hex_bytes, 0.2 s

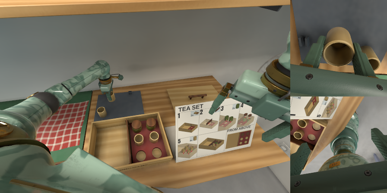R 231 252 143, -1 100 0, 80 1 -61, 110. L -222 547 500, -1 100 -1, 2 -1 -100, 47. Base. Head 25 48. Camera 642, 0 74 67, 100 0 0

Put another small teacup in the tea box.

80080080080080080000085E86A69B80B7FE866A3C800800800800800
